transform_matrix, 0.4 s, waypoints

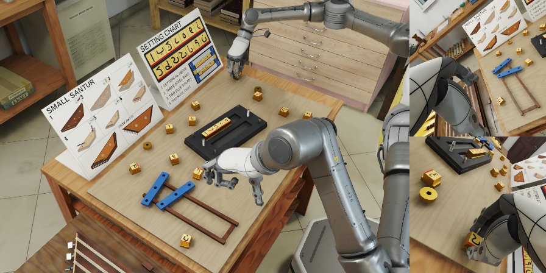R 750 -225 860, 0 0 -100, 9 100 0, 23, tips 15 29 135, 26 69 136, 7 69 136, -11 43 72. L 380 558 1154, 0 0 -100, -100 0 0, 104, tips 9 10 133, 26 -112 135, 6 -113 135, -11 -43 72. Base. Camera 163 1063 1843, 36 -62 -70, -86 -50 0
right matrix: -0.996 0.092 0.000 0.750 0.092 0.996 0.001 -0.225 0.001 0.001 -1.000 0.860; gripper: 0.023; thumb: 0.015 0.029 0.135; index: 0.026 0.069 0.136; middle: 0.007 0.069 0.136; ring: -0.011 0.043 0.072
left matrix: 0.000 -1.000 -0.002 0.380 -1.000 0.000 -0.002 0.558 0.002 0.002 -1.000 1.154; gripper: 0.104; thumb: 0.009 0.010 0.133; index: 0.026 -0.112 0.135; middle: 0.006 -0.113 0.135; ring: -0.011 -0.043 0.072
base: 0.000 0.000 0.000

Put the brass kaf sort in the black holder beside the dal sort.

right matrix: -0.996 0.092 -0.001 0.749 0.092 0.996 0.001 -0.226 0.001 0.001 -1.000 0.865; gripper: 0.006; thumb: 0.018 0.054 0.126; index: 0.024 0.059 0.132; middle: 0.006 0.058 0.130; ring: -0.011 0.043 0.067
left matrix: 0.000 -1.000 -0.003 0.380 -1.000 0.000 -0.002 0.557 0.002 0.003 -1.000 1.154
